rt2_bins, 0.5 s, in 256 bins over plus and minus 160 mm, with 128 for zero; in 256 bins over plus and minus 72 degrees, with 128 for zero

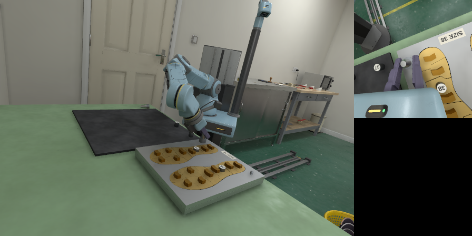R 646 103 65, -47 52 -71, 74 68 0, 22. Camera 1355 174 336, -92 -25 -31, -31 93 17

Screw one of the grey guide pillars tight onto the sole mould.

0 116 142 128 128 128 128 189
